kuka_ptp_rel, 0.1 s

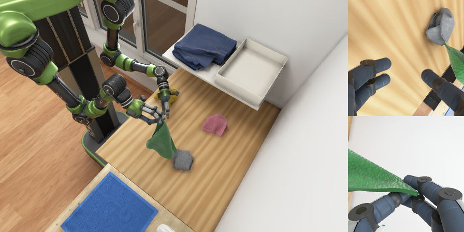R joints -30 10 140 -21 -108 -11, 558 -25 429, 94 30 -14, 4 34 94, 0, tips 0 0 142, 12 5 148, -12 -4 144. L joints 14 -24 124 69 -57 110, 449 156 142, 47 -39 -79, 62 -49 61, 39, tips 0 29 146, 12 -27 147, -12 -28 146. Torso joints 672. Base. Camera 870 -376 1241, -30 43 -85, 77 64 5

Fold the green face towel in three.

R: PTP_REL {A1 0.05, A2 0.30, A3 0.04, A4 1.65, A5 -0.63, A6 3.27}
R: GRIP(0.1)
L: GRIP(39.1)
